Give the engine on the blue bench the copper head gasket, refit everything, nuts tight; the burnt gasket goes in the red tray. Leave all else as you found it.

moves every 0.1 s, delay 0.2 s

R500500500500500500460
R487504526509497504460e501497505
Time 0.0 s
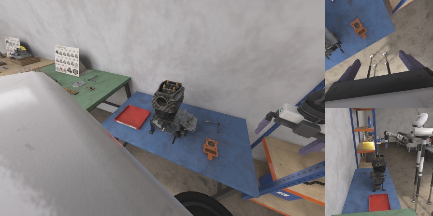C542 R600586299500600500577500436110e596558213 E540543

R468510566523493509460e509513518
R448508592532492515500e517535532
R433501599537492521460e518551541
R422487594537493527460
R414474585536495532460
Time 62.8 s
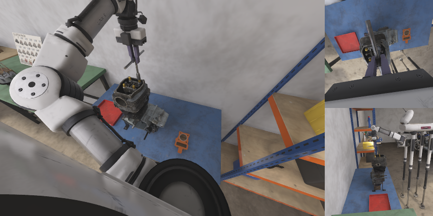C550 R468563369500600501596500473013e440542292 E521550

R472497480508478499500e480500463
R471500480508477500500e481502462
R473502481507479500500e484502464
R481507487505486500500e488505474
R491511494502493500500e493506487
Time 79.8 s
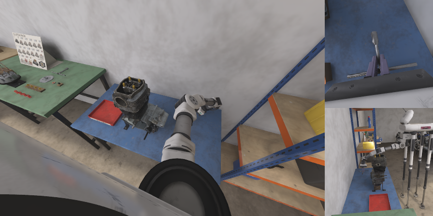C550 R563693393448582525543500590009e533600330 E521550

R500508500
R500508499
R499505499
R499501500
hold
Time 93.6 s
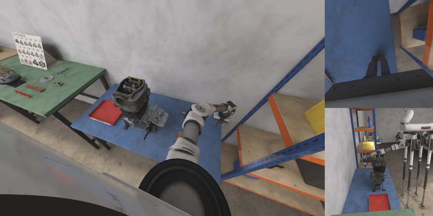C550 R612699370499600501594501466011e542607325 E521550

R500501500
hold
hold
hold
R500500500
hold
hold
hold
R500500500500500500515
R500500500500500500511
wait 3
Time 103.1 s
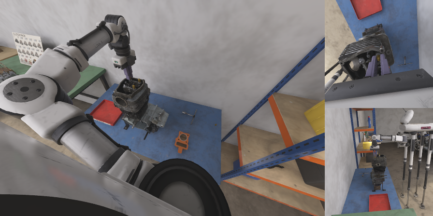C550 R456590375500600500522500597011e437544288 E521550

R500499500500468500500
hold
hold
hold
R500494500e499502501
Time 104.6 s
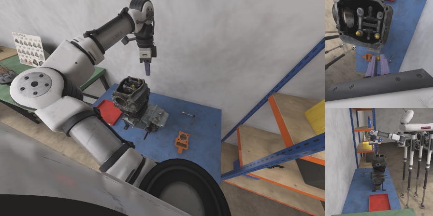C550 R489579368499600500501500600011e442542295 E521550

R562500485500514500500e521496521
R563500485500515500500e525496523
R563500485500515499500e528496524
R562501486500515499500e531496525
R562502486500515500500e535497526
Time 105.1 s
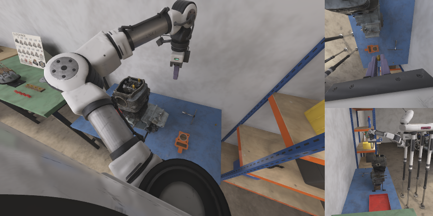C550 R523579360500600500528500596011e454540307 E521550

R562507488500517500500e539501527
R562513491500519499500e541505526
R559521495499522499500e541511526
R555529499500524500500e542517526
R550537504500526500500e539523524
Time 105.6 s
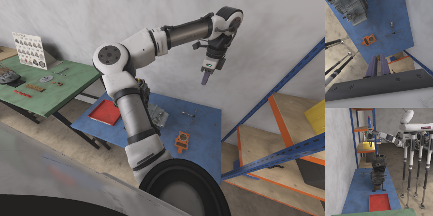C550 R556585355500600500559500581011e475541321 E521550

R545544508500527499500e536527521
R539549512500528499500e532530518
R533553514501529499500e528532515
R530555516501529500500e529535513
R529555517501529500500e529533510
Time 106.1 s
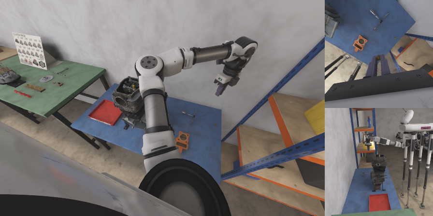C550 R580609360500600499591500542011e495556332 E521550

R529555517501528500500e529531507
R527556517501528499500e529532505
R526557516500526499500e530535503
R523558515500523500500e529534501
R518560512501519500500e525532498
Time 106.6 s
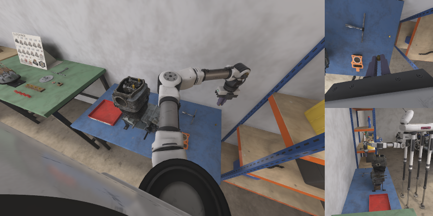C550 R595639368500600499600500491011e512574336 E521550

R514563509501515500500e521534496
R509563507501510499500e519534496
R504565505501506499500e515534495
R501563503e512533493
R500561502e513533491
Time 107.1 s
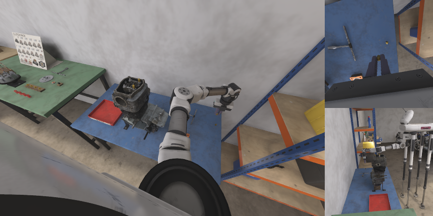C550 R602672372500600499594500467011e524591334 E521550

R499550502
R498538501
R498523501
R499514501500500500500
R499509501
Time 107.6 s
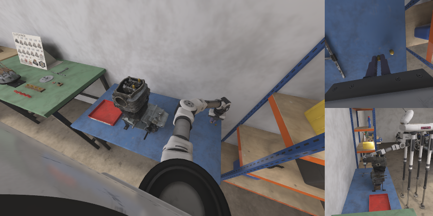C550 R602696372501600500594499466011e530605329 E521550

R500509500
R500505500
hold
hold
R500502500
R500503500
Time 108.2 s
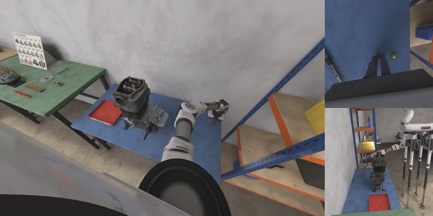C550 R602699373501600500594500466011e531607329 E521550

R500500500
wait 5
R500500500500500500515
R500500500500500500511
hold
hold
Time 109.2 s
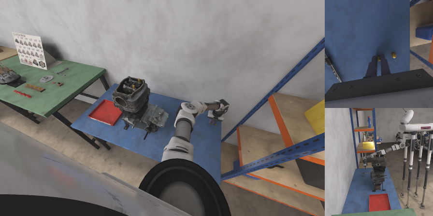C550 R602699372500600500594500466012e531607329 E521550

hold
hold
R500498500
R500487500
R500473500500501500500
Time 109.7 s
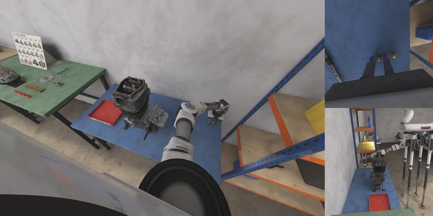C550 R602699372500600500594500466022e531607329 E521550

R499458500500505500500
R500448500500510500500e486472510
R499441499500514501500e488466510
R496439497500516501500e486465509
R491439495499518501500e481467507
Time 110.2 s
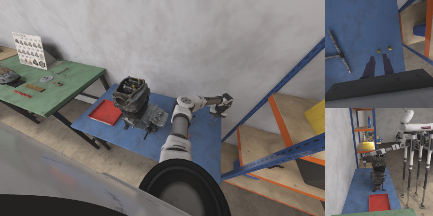C550 R602679372501600500590500457022e524594333 E521550

R486440493499520500500e476469506
R481442490499522500500e473468505
R477444488500523501500
R476444486500524501500
R475445486499524501500e471472498
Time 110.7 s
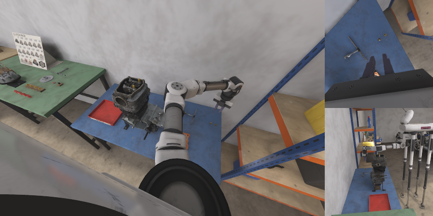C550 R595646369500600500569500427022e511576336 E521550

R474446486499524500500e471470496
R474445486499524500500
R474445486499524501500
R474445486499524501500
R471447487499524501500e474477490
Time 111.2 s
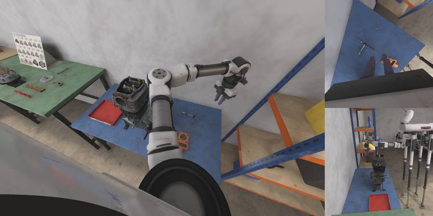C550 R582617361500600501530500405022e495562334 E521550

R467450488499524501500e471478488
R461454489499524500500e468483487
R454459492499523500500e463486484
R448468495500521501500e458480477
R444475497500518501500e456485475
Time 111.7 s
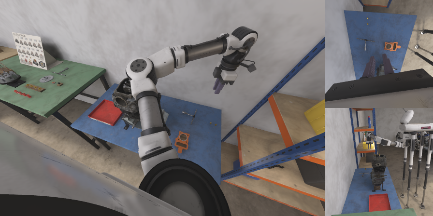C550 R564590354500600500486500401022e479552327 E521550

R440483499499516500500e455498476
R438491502499514500500e454496470
R437497504499512501500e457497468
R438499503499511501500e460497465
R438500504499510500500e463498464
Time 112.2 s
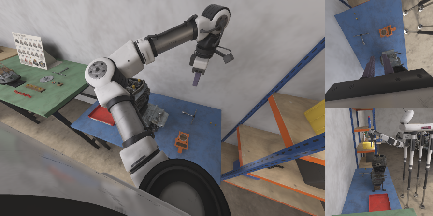C550 R532580353500600501457501410022e455548311 E521550

R437500505500510500500e467501465
R438500505500510501500e471499464
R438501504500510501500e475501466
R438500504499510501500e479501468
R438500504499510500500e483496468
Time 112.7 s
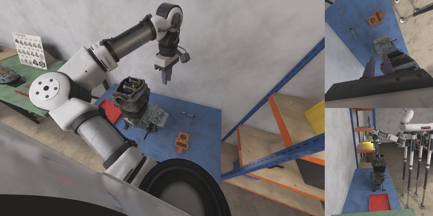C550 R499580354500600500440500420022e437548292 E521550

R440501504500510500500e485500472
R445503503500509501500e487508480
R462509503500507501500e490511487
R480514502e495504492
R493511501e498499494
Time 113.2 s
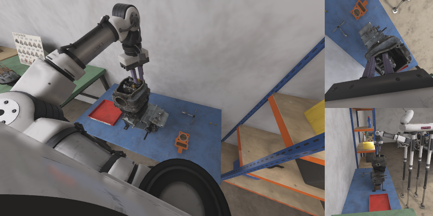C550 R468581356500600500427500432022e430550279 E521550

Re500498498
R501500500500501500500
hold
hold
R500500500
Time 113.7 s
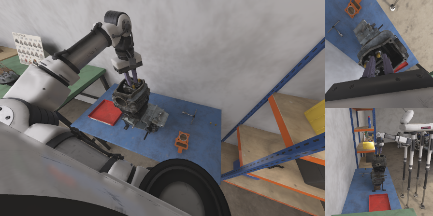C550 R464585356500600500425500434022e429550278 E521550

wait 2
R500506501
R500511501
R500513501
R500512501
R500507501
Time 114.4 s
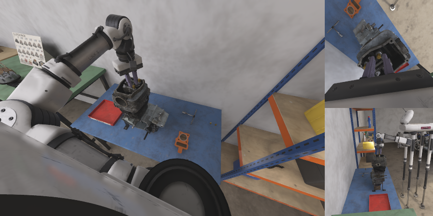C550 R465588356500600500425500434022e428552278 E521550

hold
hold
R500500500500500500478
hold
hold
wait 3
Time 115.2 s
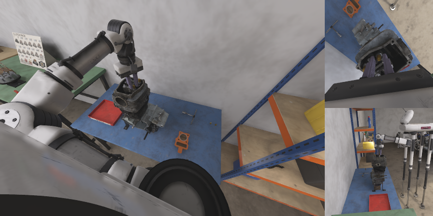C550 R464590357500600500425500434012e428553278 E521550

hold
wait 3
R500500500501477500500e501491496
R500500500501454500500e503484494
R500500500501445500500
R500500500501443499500e504483494
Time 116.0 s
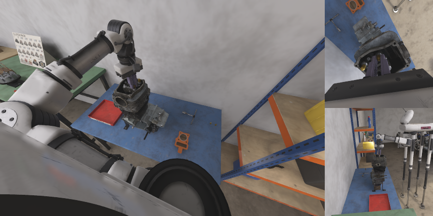C550 R464590357500600500451500413011e429550277 E521550

R501500500501442499500
R501500500501442500500
R501499500501443500500e501496497
R501499500501443499500e499503500
R501499500501442499500
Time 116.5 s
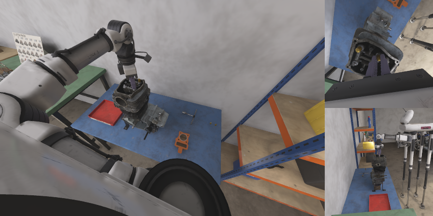C550 R464590357500600500553500415011e430544275 E521550

R501499500501442499500e501497499
R501499500501442500500e499502501
R500499500501442500500
R500499500501443499500e499502500
R500499500501443499500
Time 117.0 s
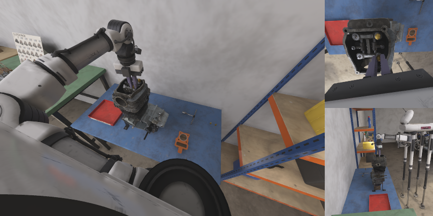C550 R465590356500600500600500507011e430544275 E521550

R500499500501442499500e500502501
R500499500501442500500
R500499500501442499500e499503501
R500499500501442499500
R500499500501444500500e499504501
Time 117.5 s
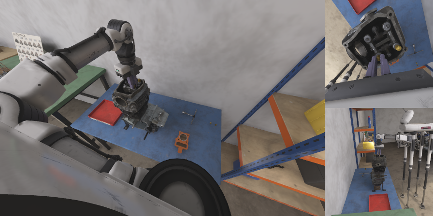C550 R465590356500600500542500591011e430544275 E521550

R500499499501450500500
R500500500500469499500
R500500500
R500500500500498500500
hold
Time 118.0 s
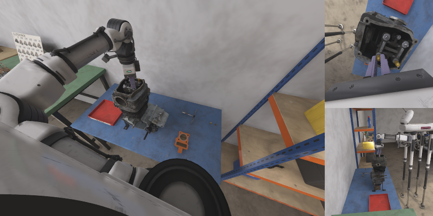C550 R465589357500600500474500597011e430543275 E521550

R500500500
R500499500
R500494500
R501487500
R505478499500501500500e501502506
R512474498500503500500e502504510
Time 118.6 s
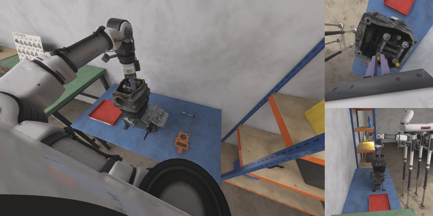C550 R465588357500600501474499596011e431542275 E521550

R532482496500508500500e506499514
R551493493500512500500e510494517
R561499492499514500500e513494522
R563500491499515500500e516495525
R563500492500515500500e519494527
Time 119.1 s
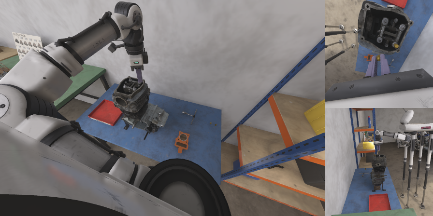C550 R481579355500600501487499599011e435542283 E521550

R563500492500515500500e521494528
R563501491500514499500e525494530
R562501491500514499500e528494531
R562500492500515500500e532494532
R562500492500515500500e535504537
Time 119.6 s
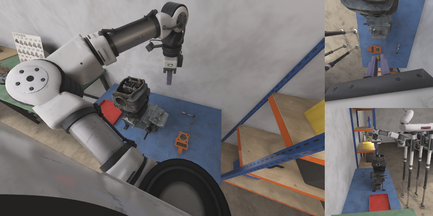C550 R515579350500600500514500599011e447538299 E521550

R563501492500515499500e539512540
R563503492500515499500e543508536
R561508493500517500500e546503530
R560514495500520500500e547506527
R558523499500523499500e546512526
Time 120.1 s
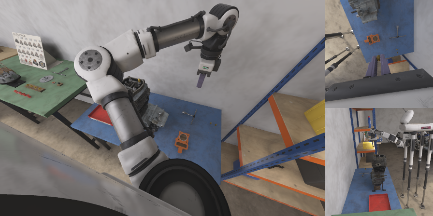C550 R549581347500600500542500591011e470540318 E521550

R555530501500525499500
R549538503500526500500
R543544506500527500500
R537550509500529499500e531531515
R532553510500529499500e527532512
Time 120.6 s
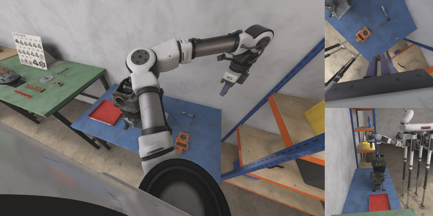C550 R578596347499600499577501564011e494551331 E521550

R529555511501529499500e526533510
R528556512501529499500e525531507
R527556512500529500500e526532505
R526556512500528500500e526531503
R524557511501526500500
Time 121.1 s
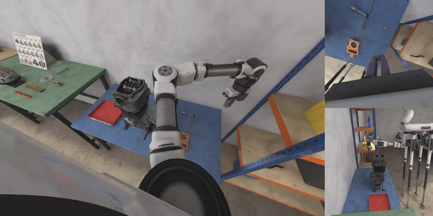C550 R595625352500600500599500515011e509567335 E521550

R521559510501523499500
R517560508500519499500e522534498
R513561507500514500500e520530496
R508562505501509500500e516531495
R504563504501505499500e511533494
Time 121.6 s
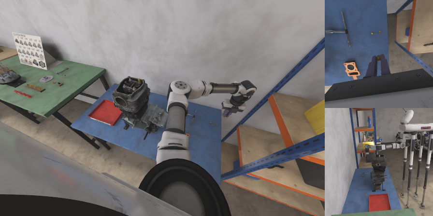C550 R607656357499600499596500473011e523585335 E521550

R501563503e509533493
R499560502e509532492
R498549501e507527492
R498536501e505520493
R499522501e506512496
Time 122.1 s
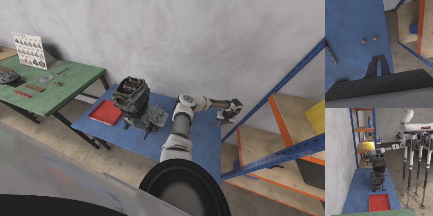C550 R609689358500600500594500466011e529602331 E521550

R499514500
R500509501
R500508501
R500505500
hold
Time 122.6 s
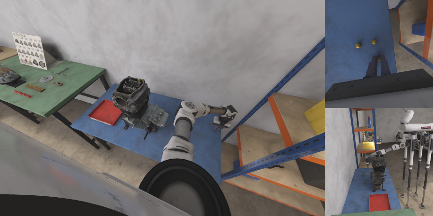C550 R608699358500600500594500466011e531606329 E521550

hold
R500500500
hold
hold
hold
R500500500500500500515
R500500500500500500511
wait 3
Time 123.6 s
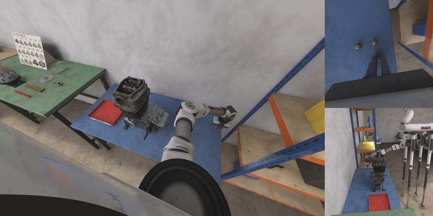C550 R608699358500600500594500467011e531606329 E521550

hold
R500496500
R500484500500501500500
R500469500500503500500
R499455500500507500500e491475510
